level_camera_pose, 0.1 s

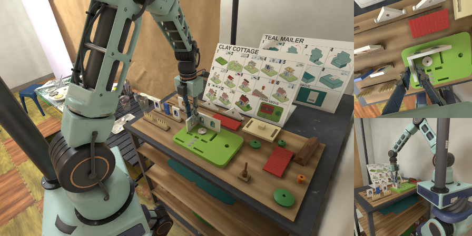R 5 509 668, 0 100 0, 74 0 -67, 20. Base. Camera 598, -7 61 79, 99 11 0
R501627417500600500574500433020 B500500500

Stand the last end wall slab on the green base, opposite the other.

R501621417500600500568500427024
